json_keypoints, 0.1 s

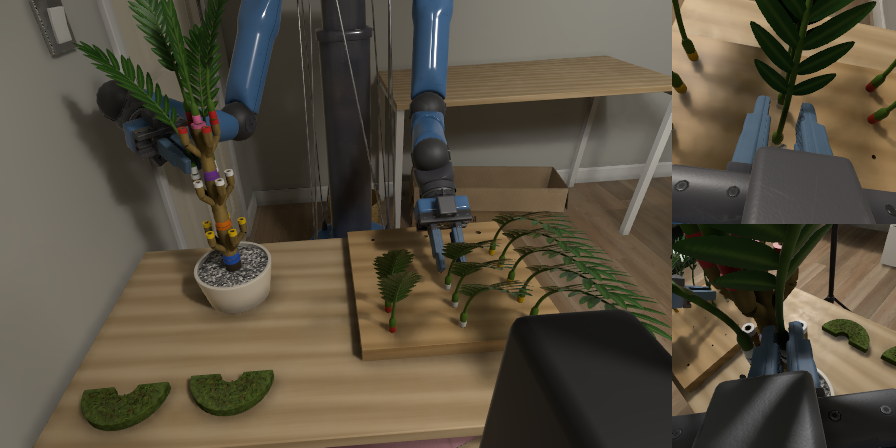R 607 -358 990, 69 65 -32, 69 -73 1, 10. L 715 79 793, 82 -4 -58, -6 -100 -1, 26. Base. Camera 1266 -165 1264, -84 6 -55, 11 99 -6
{"right": {"points": [523.8, -435.6, 1028.8, 596.1, -346.9, 989.6, 617.0, -369.0, 990.0]}, "left": {"points": [616.8, 84.0, 862.5, 713.3, 56.2, 793.0, 716.0, 101.9, 793.6]}, "base": [0.0, 0.0, 0.000]}

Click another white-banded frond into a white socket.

{"right": {"points": [525.4, -435.9, 1008.9, 600.2, -350.8, 968.0, 614.3, -365.6, 968.0]}, "left": {"points": [618.5, 82.5, 861.1, 714.9, 54.8, 791.4, 717.6, 100.5, 792.0]}, "base": [-0.1, 0.0, 0.000]}
